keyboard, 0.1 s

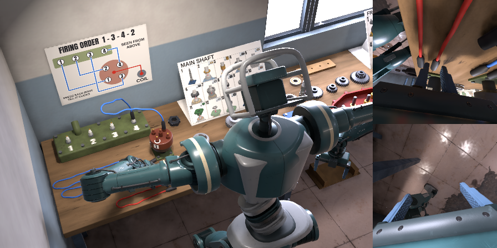R 569 1515 1215, 0 100 0, 92 0 -39, 110. L -135 1433 1119, 59 77 24, -38 1 92, 26. Base. Camera 2211, -2 70 71, 100 3 0

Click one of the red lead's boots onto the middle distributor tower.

L> d1 f4
